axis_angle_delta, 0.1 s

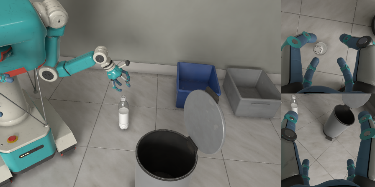R 410 -23 646, 24 81 -53, 86 -43 -27, 126, tips 0 -73 123, 72 0 123, 0 72 123, -72 0 123. L 275 527 370, 28 43 -85, 93 10 36, 59, tips 0 37 123, 37 0 123, 0 -36 123, -36 0 123. Camera 1084 -46 1078, -60 51 -61, 63 78 3

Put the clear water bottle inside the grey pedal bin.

right position: 0.0 0.0 0.0; rotation: 0.19 -0.98 -0.07 0.1
left position: -3.2 0.2 -3.8; rotation: -0.21 -0.02 0.98 5.4; gripper: 6.0; thumb: 0.0 0.0 0.0; index: 0.0 0.0 0.0; middle: 0.0 0.0 0.0; ring: 0.0 0.0 0.0
